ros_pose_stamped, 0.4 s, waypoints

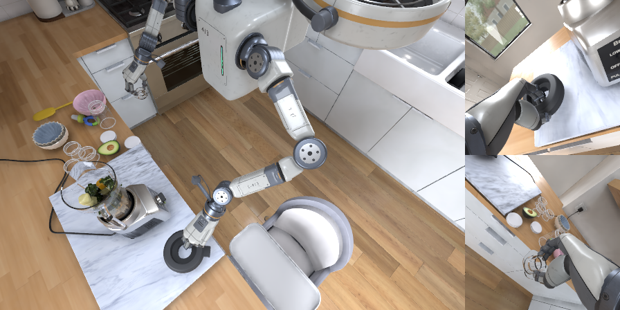R 284 -339 1061, 3 -15 -99, 100 10 1, 29, tips 14 23 124, 23 68 125, 7 66 125, -10 43 55, -22 42 51. L 462 340 1014, 15 3 -99, -98 -13 -16, 18, tips 15 -30 124, 24 -64 124, 7 -63 124, -10 -43 56, -22 -42 51. Camera 478 535 1825, -34 -38 -86, -77 64 1
right_pose: {position: {x: 0.2839, y: -0.3390, z: 1.0613}, orientation: {x: 0.671, y: 0.738, z: -0.045, w: 0.059}}
right_gripper: {position: 0.0291}
right_thumb: {thumb_x: 0.0144, thumb_y: 0.0232, thumb_z: 0.1242}
right_index: {index_x: 0.0227, index_y: 0.0682, index_z: 0.1252}
right_middle: {middle_x: 0.0067, middle_y: 0.0664, middle_z: 0.1248}
right_ring: {ring_x: -0.0098, ring_y: 0.0429, ring_z: 0.0554}
right_little: {little_x: -0.0218, little_y: 0.0418, little_z: 0.0505}
left_pose: {position: {x: 0.4621, y: 0.3398, z: 1.0144}, orientation: {x: -0.751, y: 0.655, z: -0.047, w: 0.063}}
left_gripper: {position: 0.0177}
left_thumb: {thumb_x: 0.0155, thumb_y: -0.0305, thumb_z: 0.1242}
left_index: {index_x: 0.0236, index_y: -0.0636, index_z: 0.1245}
left_middle: {middle_x: 0.0067, middle_y: -0.0627, middle_z: 0.1245}
left_ring: {ring_x: -0.0098, ring_y: -0.0427, ring_z: 0.0561}
left_little: {little_x: -0.0218, little_y: -0.0419, little_z: 0.0507}

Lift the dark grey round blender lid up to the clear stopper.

right_pose: {position: {x: 0.2836, y: -0.3390, z: 1.0616}, orientation: {x: 0.671, y: 0.738, z: -0.045, w: 0.059}}
right_gripper: {position: 0.0141}
right_thumb: {thumb_x: 0.0167, thumb_y: 0.0462, thumb_z: 0.1181}
right_index: {index_x: 0.0214, index_y: 0.0532, index_z: 0.1205}
right_middle: {middle_x: 0.0061, middle_y: 0.0593, middle_z: 0.1227}
right_ring: {ring_x: -0.0099, ring_y: 0.0430, ring_z: 0.0551}
right_little: {little_x: -0.0212, little_y: 0.0410, little_z: 0.0514}
left_pose: {position: {x: 0.4624, y: 0.3390, z: 1.0044}, orientation: {x: -0.751, y: 0.655, z: -0.048, w: 0.064}}
left_gripper: {position: 0.0031}
left_thumb: {thumb_x: 0.0196, thumb_y: -0.0606, thumb_z: 0.1121}
left_index: {index_x: 0.0215, index_y: -0.0494, index_z: 0.1195}
left_middle: {middle_x: 0.0052, middle_y: -0.0488, middle_z: 0.1181}
left_ring: {ring_x: -0.0099, ring_y: -0.0429, ring_z: 0.0560}
left_little: {little_x: -0.0215, little_y: -0.0419, little_z: 0.0506}
